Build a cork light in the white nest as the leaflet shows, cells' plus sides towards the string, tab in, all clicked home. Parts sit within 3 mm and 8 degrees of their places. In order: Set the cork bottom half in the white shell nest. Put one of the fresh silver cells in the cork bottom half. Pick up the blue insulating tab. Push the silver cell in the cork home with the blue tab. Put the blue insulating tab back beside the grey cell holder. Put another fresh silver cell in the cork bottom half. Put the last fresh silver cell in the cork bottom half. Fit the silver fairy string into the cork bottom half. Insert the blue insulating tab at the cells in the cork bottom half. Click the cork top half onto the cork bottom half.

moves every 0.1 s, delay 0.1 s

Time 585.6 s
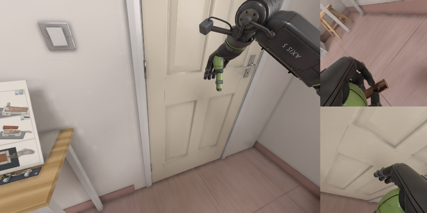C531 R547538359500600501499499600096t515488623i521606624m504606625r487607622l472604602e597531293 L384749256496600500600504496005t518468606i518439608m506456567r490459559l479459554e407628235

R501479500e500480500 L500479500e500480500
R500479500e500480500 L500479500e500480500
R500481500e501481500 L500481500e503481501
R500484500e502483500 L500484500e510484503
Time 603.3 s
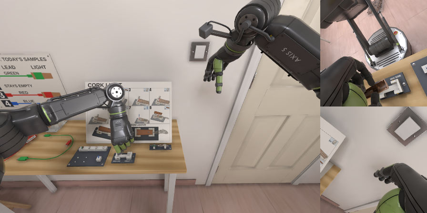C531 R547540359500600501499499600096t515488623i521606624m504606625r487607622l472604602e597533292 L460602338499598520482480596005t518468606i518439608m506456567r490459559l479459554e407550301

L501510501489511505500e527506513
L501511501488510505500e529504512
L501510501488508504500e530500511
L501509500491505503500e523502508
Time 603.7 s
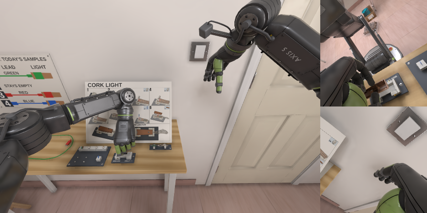C531 R547540358500600501499499600096t515488623i521606624m504606625r487607622l472604602e597533292 L460606338493600501498498600005t518468606i518439608m506456567r490459559l479459554e419551306

L500507500494503502500e516503505
L499506499497502501500t501498498e510500503
L499504499e504498500
L499501499e501499500
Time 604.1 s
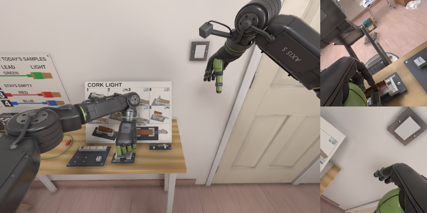C531 R547540358500600501499499600096t515488623i521606624m504606625r487607622l472604602e597533292 L460609338492600498500502600005t518468606i518439608m506456567r490459559l479459554e423551307

L500500499e501501500
Le501501500
hold
hold
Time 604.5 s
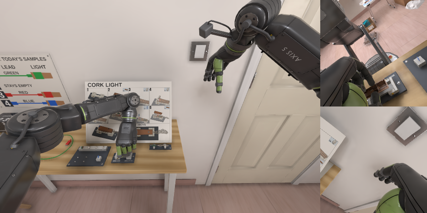C531 R547540358500600501499499600096t515488623i521606624m504606625r487607622l472604602e597533292 L460609338492600498500502600005t519468606i518439608m506456567r490459559l479459554e423551307

L499500499
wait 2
L499499499
L498499499
hold
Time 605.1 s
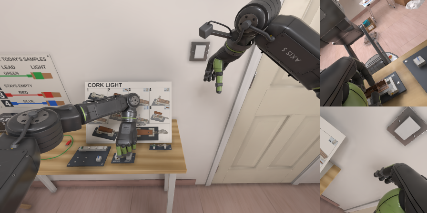C531 R547540358500600501499499600096t515488623i521606624m504606625r487607622l472604602e597533292 L460610338492600498500502600005t519468606i518439608m506456567r490459559l479459554e423552307

hold
L499500499500500501500
L499504498498502506500t500497498i500505497m500499499r500499499l500500499e514497503
L498508498496504511500m500499498r500499498l500500498e524499505
L499506499497503509500e520501504
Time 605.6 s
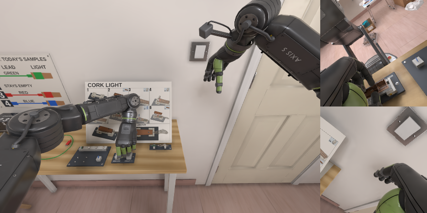C531 R547540358500600501499499600096t515488623i521606624m504606625r487607622l472604602e597533292 L460611338486599496502504600005t518468606i518439608m506456566r490458559l478459553e428551308

L499504499m500500498r500499498l500499498e510502503
L499503499
L499503498
L499503499
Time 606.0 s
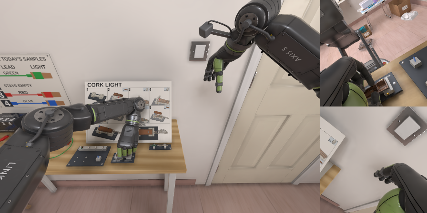C531 R547540358500600501499499600096t515488623i521606624m504606625r487607622l472604602e597533292 L459613338480598495503506600005t518468606i518439608m506456564r490457557l478458551e430551308

L499505499
L499507499
L499509499
L499511499
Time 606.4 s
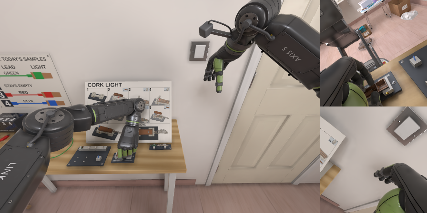C531 R547540359500600501499499600096t515488623i521606624m504606625r487607622l472604602e597533292 L459613338480598495503506600005t519467605i518438607m506456564r490457557l478458551e430552309

L499512499
hold
hold
L499507498
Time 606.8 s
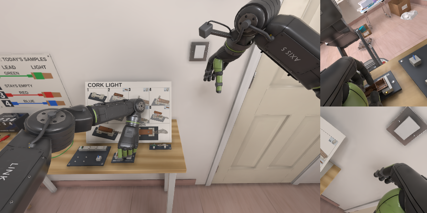C531 R547540359500600501499499600096t515488623i521606624m504606625r487607622l472604602e597533293 L459614339480598495504506600005t519467604i518437606m506456564r490457557l478458551e430552309

L499504498
L499500498
L499498499
L499497499
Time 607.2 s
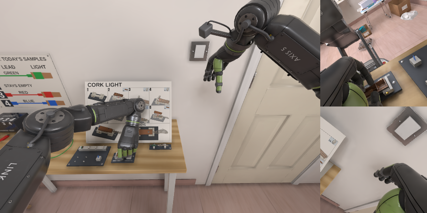C531 R547540359500600501499499600096t515488623i521606624m504606625r487607622l472604602e597533292 L459613338480598495503506600005t519467606i518438608m506456564r490457557l478458551e430552308

hold
hold
hold
L499502499t500495497i502509496
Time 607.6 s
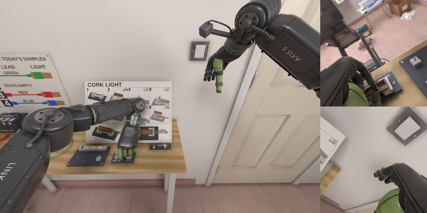C531 R547540358500600501499499600096t515488623i521606624m504606625r487607622l472604602e597533292 L459613338480598495503506600005t519468606i518439608m506456564r490457557l478458551e430552308

L499506499t500492496i502510495
L499509499m500499499r500500499
L499513499
L499515498
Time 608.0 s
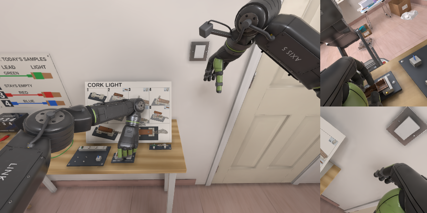C531 R547540359500600501499499600096t515488623i521606624m504606625r487607622l472604602e597533293 L459614339480598495503506600006t519467604i518438606m506455563r490457556l478458551e430553309

L499517498
hold
L499514498
L499510498
L499504498e501500501
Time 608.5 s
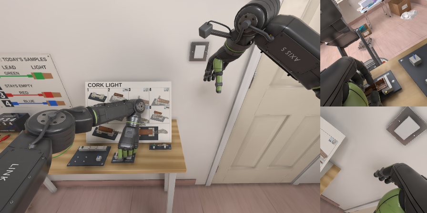C531 R547540359500600501499499600096t515488623i521606624m504606625r487607622l472604602e597533293 L459614339480598495503506600006t519467604i518438605m506455563r490457556l478458551e430553309

L499500498e500497500
L499497498e501496501
L499496499e500498500
L499496499
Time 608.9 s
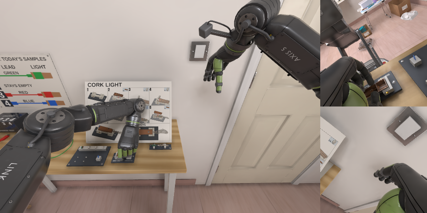C531 R547540359500600501499499600096t515488623i521606624m504606625r487607622l472604602e597533292 L459613338480598494503506600006t519468606i518439608m506455563r490457556l478458551e430551308

hold
Li502510495
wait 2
Lt500496498i501505497
Lt500500499i500500499
Lt500502500i500498500
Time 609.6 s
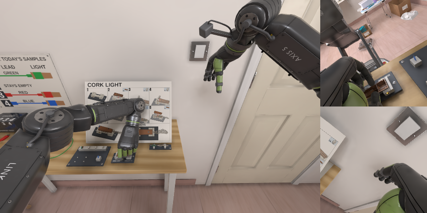C531 R547540358500600501499499600096t515488623i521606624m504606625r487607622l472604602e597533292 L459613338480598495503506600006t518468606i518439609m506455563r490457556l478458551e430551308

Lt500504500i499496500
hold
Lt500501500m500501504r500501504l501501503
Lt499500500i500499499m500502507l500501503
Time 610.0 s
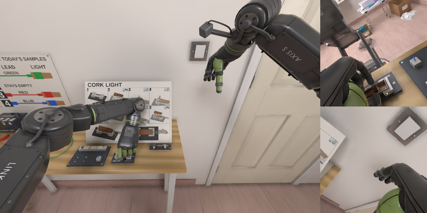C531 R547540358500600501499499600096t515488623i521606624m504606625r487607622l472604602e597533292 L459613338480598495503506600011t518471606i517435609m506455563r490457556l478458551e430551308

Li500500499m500502507r500502507l501502506
Lm500501507l500501503
Lm500500505r500499503l500500503
Lr500500502l500500502
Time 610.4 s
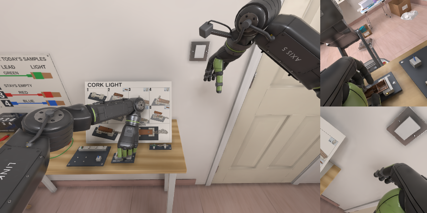C531 R547540358500600501499499600096t515488623i521606624m504606625r487607622l472604602e597533292 L459613338480598495503506600010t518471606i517435608m506457572r490459563l478460556e430551308

L499497499r500500502
L499493499r500501503
L499492499500496500500t500499500i500501500r500501502l501501502
L499493499500489500500t500496499i501504499m500500499r500501500l501501500
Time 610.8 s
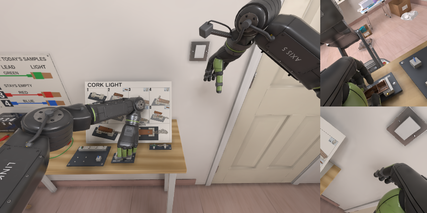C531 R547540358500600501499499600096t515488623i521606624m504606625r487607622l472604602e597533292 L459611338480598495503506600010t518471606i517435608m506457574r490459566l478460558e429551308

L497494500500480499500t500499500i500501500m500500501r500501500l501501501
L496493500501471498500t501495498i501504498m500500499r500500498l500500499e480499496
L493492501501466498500t500501500i500501500m500500501r500499500l500500501e472498492
L489491502501464499500t500497499i500505499m500500498r500499498l500499499e467497489
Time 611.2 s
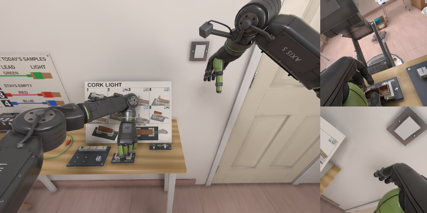C531 R547540358500600501499499600096t515488623i521606624m504606625r487607622l472604602e597533292 L458609338485598490470505595005t518468605i518438607m506457573r490460565l479461559e421550306

L485491502501464499500t500500501i500500501m500500501r500500501l500500501e463496486
L481491503502464499500t500498500i500502500m500499500e459496482
L477492504502465499500t500500501i500499501m500500502e458496477
L475492505502465499500e460494475
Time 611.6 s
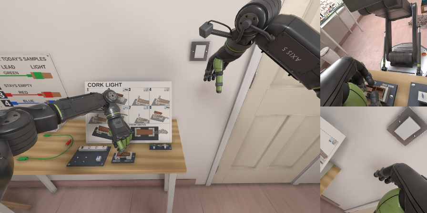C531 R547540358500600501499499600096t515488623i521606624m504606625r487607622l472604602e597533292 L452606340493599486425504566003t518466606i518440607m506457573r490460566l478461559e404548299

L473494504502465499500
L472495504502465500500
L472497505502464500500
L472498505502464501500e469496467
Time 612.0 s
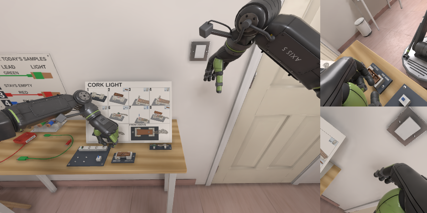C531 R547540358500600501499499600096t515488623i521606624m504606625r487607622l472604602e597533292 L439604343502599489401503513003t518467606i518439608m506457574r490460566l478461559e387547286

L472498505502465501500e473494467
L472499505502465501500e476496468
L474501505502464502500e479497469
L476503504501464502500e482497469
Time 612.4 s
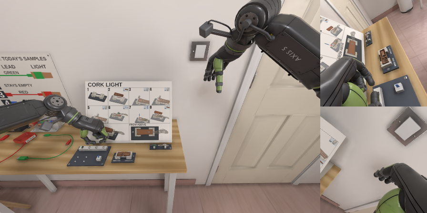C531 R547540359500600501499499600096t515488623i521606624m504606625r487607622l472604602e597533292 L427604346505600494408502462003t518467606i518439608m506457574r490460566l478461559e377545272

L479503503501465502500e485500473
L482503503501465502500e488502477
L486504502501464503500e491502481
L490505501500465503500e495500488
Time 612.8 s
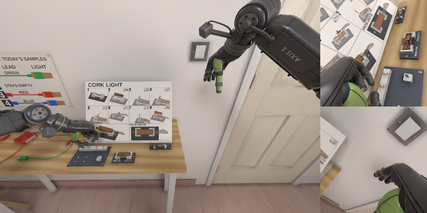C531 R547540359500600501499499600096t515488623i521606624m504606625r487607622l472604602e597533292 L419606347504600498434501425003t518467606i518439608m506457574r490460566l478461559e371545262

L494504501500466502500e497502493
L496504500500466502500e499505499
L498504500499468502500e501503504
L499501500500473502500e503499507
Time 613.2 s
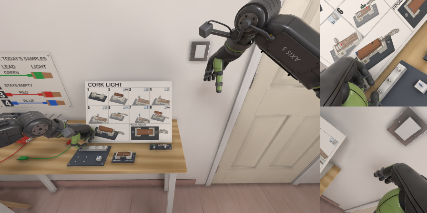C531 R547540359500600501499499600096t515488623i521606624m504606625r487607622l472604602e597533292 L417609348502600500478500402003t518467606i518439608m506457574r490460566l478461559e370546260

L500501500500482502500
L500500500500491501500
hold
hold
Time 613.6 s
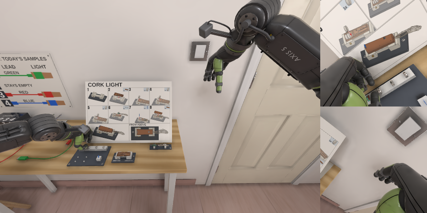C531 R547540359500600501499499600096t515488623i521606624m504606625r487607622l472604602e597533292 L416609348500600500501500400003t518467606i518439608m506457574r490460566l478461559e371546262

hold
L501499499
L501501500
L502506501
L502509501
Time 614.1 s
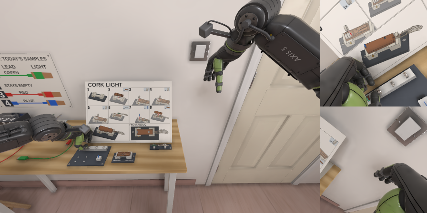C531 R547540359500600501499499600096t515488623i521606624m504606625r487607622l472604602e597533292 L416610349500600500501500400003t518467606i518439608m506457574r490460566l478461559e371546263

L502509500
L501506500
L500504499
L500503499
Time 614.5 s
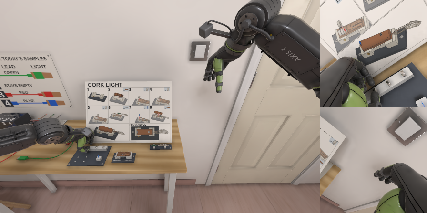C531 R547540359500600501499499600096t515488623i521606624m504606625r487607622l472604602e597533292 L417614349500600500500500400003t518467606i518439608m506457574r490460566l478461559e372547264

hold
hold
Lt500497500i500504500
Lt500495500i501505500
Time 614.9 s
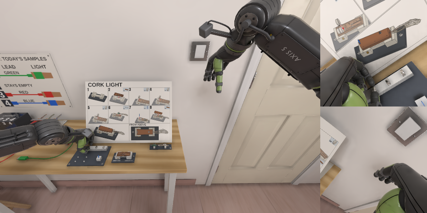C531 R547540359500600501499499600096t515488623i521606624m504606625r487607622l472604602e597533292 L417614349500600500500500400003t518466606i518440608m506457574r490460566l478461559e372547264

hold
Lt500500499i500502499
Lt500499499i500502498m500500498r500500498l501500498
Lm500500497r500500497
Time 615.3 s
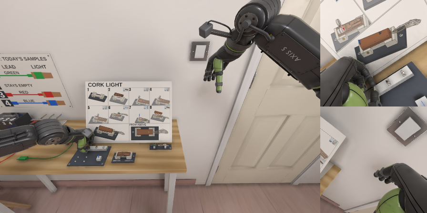C531 R547540359500600501499499600096t515488623i521606624m504606625r487607622l472604602e597533292 L417614349500600500500500400001t518465606i518441609m507457574r490460566l479461559e372547264

Lt500499499m500500497l501500497
Lm500500497r500500497
Lm500500497r500499498l500499498
Lr500499498
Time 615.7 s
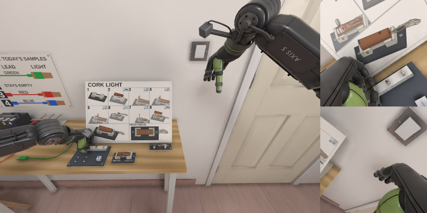C531 R547540359500600501499499600096t515488623i521606624m504606625r487607622l472604602e597533292 L417614349500600500500500400001t517465606i518441608m507457570r490460562l479461556e372547264

Lm500499498l500499499
L501498499
L502498499
hold
Li500503498
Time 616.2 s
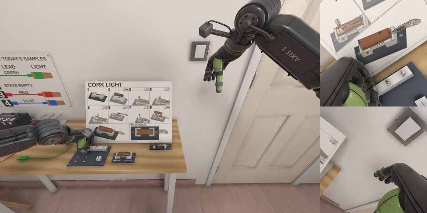C531 R547540359500600501499499600096t515488623i521606624m504606625r487607622l472604602e597533292 L417614349500600500500500400001t517465606i518442608m507456568r490459561l479460555e372547264

Lt500498500i500502499
hold
L500498499
L500497499
